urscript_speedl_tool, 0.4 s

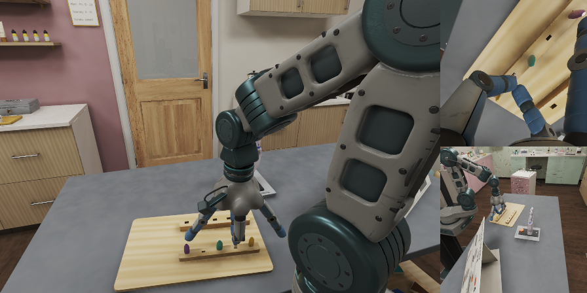R 36 399 398, 0 100 0, -5 0 100, 0, tips 0 -7 157, 106 0 152, 0 10 157, -105 0 153. Base. Camera 1322, 0 41 91, 100 0 0

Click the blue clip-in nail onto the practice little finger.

speedl(in_tool([-0.006, 0.018, -0.119, 0.00, -0.01, -0.04]), a=5)
rq_move(255)
set_thumb([0.000, 0.000, 0.000])
set_index([0.003, 0.000, -0.002])
set_middle([0.000, 0.000, 0.000])
set_ring([0.000, 0.000, -0.001])
set_base([0.000, 0.000, 0.000])
